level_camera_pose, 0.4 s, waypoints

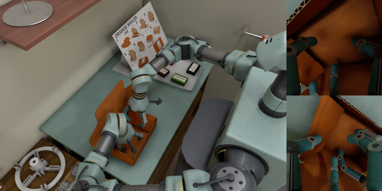R -33 848 570, -8 99 -14, -47 -16 -87, 59, tips 0 -37 147, 33 18 147, -33 19 147. L -73 901 496, 13 96 26, -47 30 -83, 78, tips 0 47 147, 41 -23 147, -40 -24 147. Base. Camera 933, 0 76 64, 100 1 0
R492712393492599486453484413059t500500500i500500500m500500500 L482725374513596526453530417078t500500500i500500500m500500500 B500500500

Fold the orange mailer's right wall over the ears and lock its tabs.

R493702395485595471457467416062t500495501 L481728373514595527454530417082t500505500
